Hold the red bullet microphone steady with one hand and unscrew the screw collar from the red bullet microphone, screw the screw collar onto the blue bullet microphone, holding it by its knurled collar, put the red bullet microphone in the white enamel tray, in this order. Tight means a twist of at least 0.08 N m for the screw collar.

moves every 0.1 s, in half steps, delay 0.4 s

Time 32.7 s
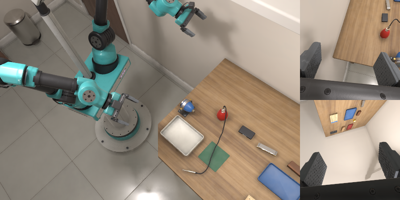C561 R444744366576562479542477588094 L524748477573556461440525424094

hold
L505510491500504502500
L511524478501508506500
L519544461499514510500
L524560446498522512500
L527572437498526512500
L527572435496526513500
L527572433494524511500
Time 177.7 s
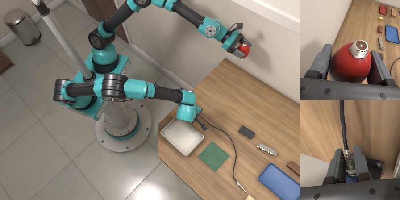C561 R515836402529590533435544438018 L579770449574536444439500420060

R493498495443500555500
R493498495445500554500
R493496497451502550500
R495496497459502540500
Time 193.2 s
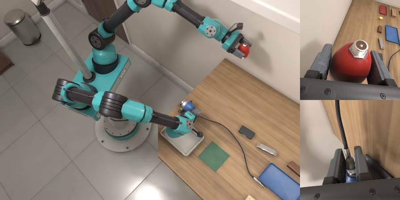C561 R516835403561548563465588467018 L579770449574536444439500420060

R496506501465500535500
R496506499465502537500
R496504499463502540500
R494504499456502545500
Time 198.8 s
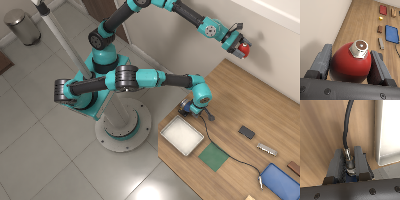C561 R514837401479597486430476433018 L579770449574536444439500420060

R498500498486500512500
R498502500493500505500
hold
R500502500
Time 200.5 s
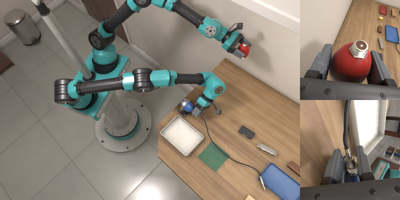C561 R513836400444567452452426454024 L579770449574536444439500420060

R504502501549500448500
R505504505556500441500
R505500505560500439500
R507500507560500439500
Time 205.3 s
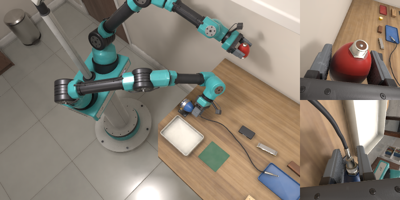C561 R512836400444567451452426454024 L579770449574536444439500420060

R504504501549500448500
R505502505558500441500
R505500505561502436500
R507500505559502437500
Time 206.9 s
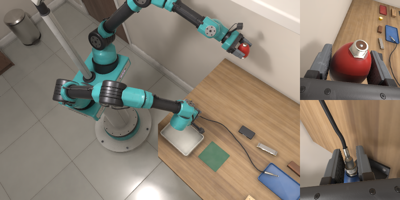C561 R515836403550569553450573453024 L579770449574536444439500420060

hold
hold
hold
R500502500491498509500
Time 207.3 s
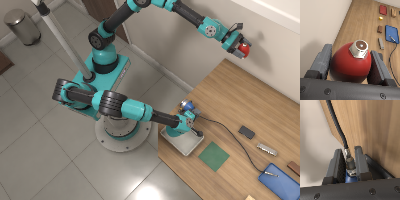C561 R516835403562548562465588467020 L579770449574536444439500420060

R498504500477498526500
R498506498469500535500
R498506498467500535500
R496504499467500535500
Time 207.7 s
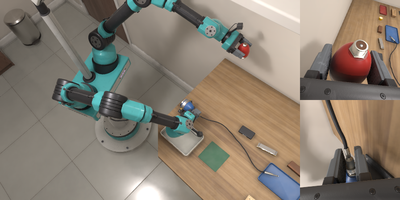C561 R516835403563546563467589469018 L579770449574536444439500420060

R496504499465502535500
R496504499465502535500
R498504498467502537500
R495504497462502542500
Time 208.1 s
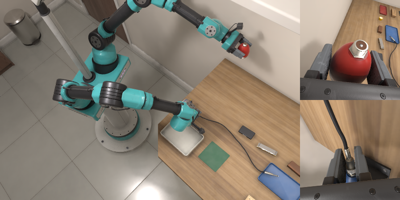C561 R516836403547573550447568449018 L579770449574536444439500420060

R495504495452502547500
R495502495447502552500
R495502495446502556500
R495500495444502557500
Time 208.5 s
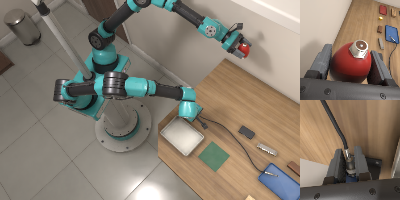C561 R515837402523593528432536435018 L579770448574536444439500420060

R495498495443502555500
R495498495447500552500
R495498497454500547500
R497498496463502536500
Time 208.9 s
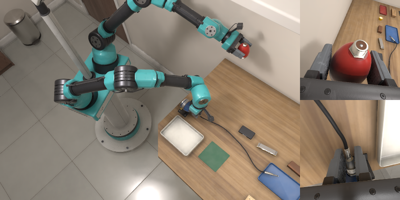C561 R514837401482598490429480432018 L579770449574536444439500420060

R498498498475500522500
R498500500485500510500
hold
hold
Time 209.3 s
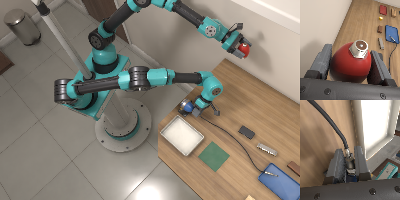C561 R513836401452578460444438445018 L579770449574536444439500420060

R498502500500500500510
R498500500500500500506
hold
hold
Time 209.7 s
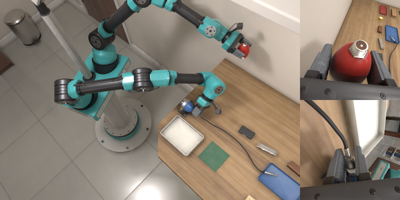C561 R513836400444567452451426454018 L579770449574536444439500420060

R500502500502500500500
R502502502514500486500
R504504501530500467500
R504502501544500453500
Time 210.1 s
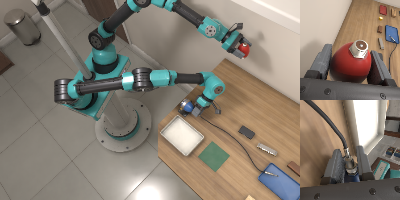C561 R512836400444567452451426454024 L579770449574536444439500420060

R505504503556500443500
R507502505560500439500
R507500507560500439500
R505498507558502441500
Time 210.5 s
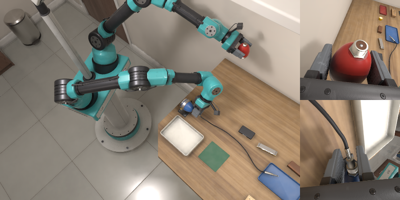C561 R513837401456582463441442444024 L579770449574536444439500420060

R505498503553502446500
R505498503549500448500
R505496503546498453500
R504496501539500460500
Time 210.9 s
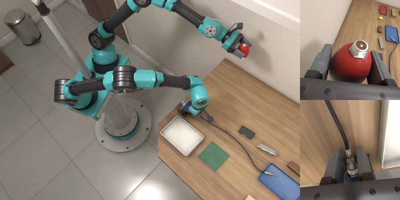C561 R514837402498600503428500431024 L579770449574536444439500420060

R505498503535500465500
R503498504535500465500
R502496502537498462500
R502496502537498462500
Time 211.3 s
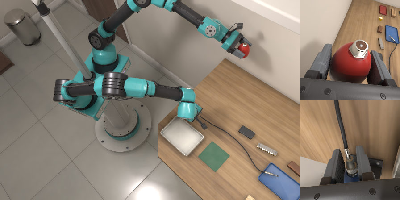C561 R515836403533588536437548440024 L579770449574536444439500420060

R504496501533500465500
R504496499525500474500
R504496497516498484500
R502498500
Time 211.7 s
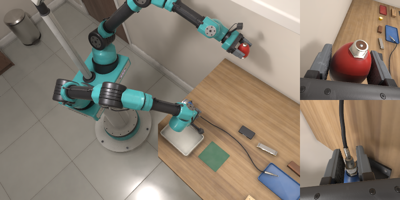C561 R515836403551568553450573453024 L579770449574536444439500420060

hold
hold
hold
R500500500500500500476
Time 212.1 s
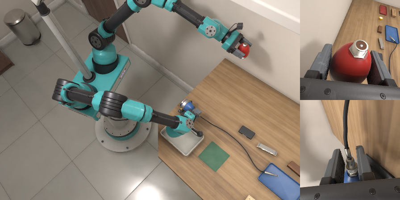C561 R516835403562546563467589468024 L579770449574536444439500420060

hold
hold
hold
R500500500495500505500
R498504500483500519500
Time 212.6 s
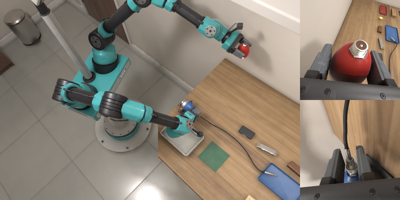C561 R516835403562546564467589468020 L579770449574536444439500420060

R496506501472500530500
R496506501467500535500
R496506501467500537500
R496506499467500535500
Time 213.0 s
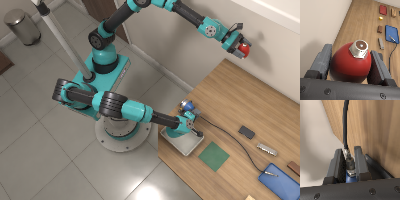C561 R516835403562546564467589468018 L579770449574536444439500420060

R496504499465502535500
R496504499465502537500
R496504499465502537500
R495504497458502545500
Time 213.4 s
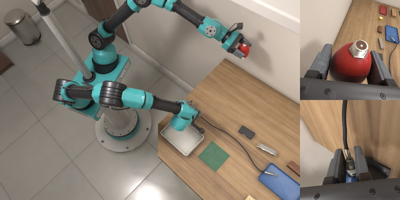C561 R516836403546574549447567449018 L579770449574536444439500420060

R493504497449502554500
R493502495446502556500
R495500495444502557500
R495500495444500557500
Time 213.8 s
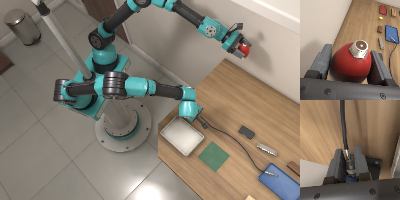C561 R515836402526592530434540436018 L579770448574536444439500420060

R495498497445500554500
R495498497450502548500
R497496496457502539500
R498498498472500526500
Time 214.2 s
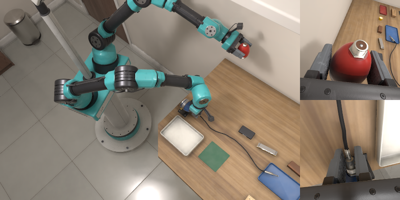C561 R514837401481598489430479432018 L579770449574536444439500420060

R498498500484500514510
R498500500491500507506
hold
R500500502
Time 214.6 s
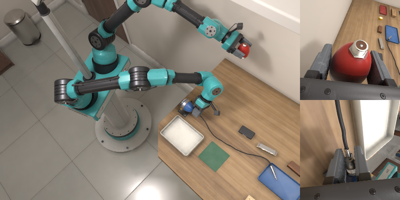C561 R513836400449574457446433448018 L579770449574536444439500420060

hold
hold
R500500500504502497500
R500502500516500484500
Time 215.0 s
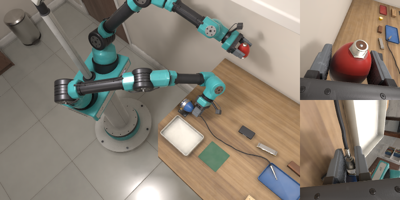C561 R513836400444567451452426454018 L579770449574536444439500420060

R502504502531500465500
R505502503545500451500
R505504505556500443500
R505502505560500439500
